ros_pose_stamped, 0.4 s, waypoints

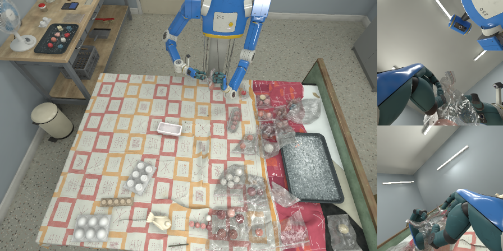R 478 -105 1023, 4 98 -20, 92 4 39, 28, tips 16 17 107, 16 77 107, 6 44 74. L 480 -72 1030, 1 -94 34, 1 -34 -94, 0, tips 17 -42 104, 19 -54 106, 6 -45 63. Base. Camera 1497 -142 2072, -51 -4 -86, -7 100 -1
right_pose: {position: {x: 0.4785, y: -0.1048, z: 1.0232}, orientation: {x: -0.437, y: -0.638, z: -0.538, w: 0.335}}
right_gripper: {position: 0.0285}
right_thumb: {thumb_x: 0.0156, thumb_y: 0.0170, thumb_z: 0.1071}
right_index: {index_x: 0.0162, index_y: 0.0771, index_z: 0.1073}
right_middle: {middle_x: 0.0063, middle_y: 0.0438, middle_z: 0.0742}
left_pose: {position: {x: 0.4798, y: -0.0722, z: 1.0298}, orientation: {x: -0.004, y: 0.574, z: -0.819, w: 0.007}}
left_gripper: {position: 0.0000}
left_thumb: {thumb_x: 0.0170, thumb_y: -0.0423, thumb_z: 0.1045}
left_index: {index_x: 0.0190, index_y: -0.0545, index_z: 0.1061}
left_middle: {middle_x: 0.0064, middle_y: -0.0447, middle_z: 0.0626}
base: {forward: 0.0000, left: 0.0000, turn_left: 0.000}

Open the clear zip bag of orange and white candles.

right_pose: {position: {x: 0.4781, y: -0.0961, z: 1.0214}, orientation: {x: -0.532, y: -0.593, z: -0.450, w: 0.403}}
right_gripper: {position: 0.0286}
right_thumb: {thumb_x: 0.0155, thumb_y: 0.0164, thumb_z: 0.1075}
right_index: {index_x: 0.0160, index_y: 0.0766, index_z: 0.1074}
right_middle: {middle_x: 0.0063, middle_y: 0.0439, middle_z: 0.0743}
left_pose: {position: {x: 0.4799, y: -0.0722, z: 1.0300}, orientation: {x: -0.004, y: 0.574, z: -0.819, w: 0.007}}
left_thumb: {thumb_x: 0.0208, thumb_y: -0.0581, thumb_z: 0.0942}
left_index: {index_x: 0.0226, index_y: -0.0399, index_z: 0.0969}
left_middle: {middle_x: 0.0064, middle_y: -0.0445, middle_z: 0.0633}
base: {forward: 0.0001, left: 0.0000, turn_left: 0.000}
